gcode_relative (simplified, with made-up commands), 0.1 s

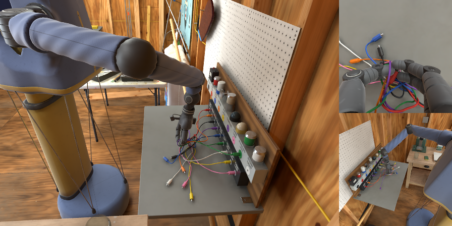R 706 -76 65, -15 -13 -98, -32 94 -7, 0, tips 0 -13 158, 15 0 158, -15 14 160. Base. Camera 874 -969 837, -21 81 -54, 97 26 1

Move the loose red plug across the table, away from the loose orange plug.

G91 G1 X-6.0 Y5.3 Z-1.9 A0.7 B-0.4 C-1.9 S0.0
M100 (thumb) 0.0 1.0 -1.0
M100 (index) 0.0 -1.0 -0.9
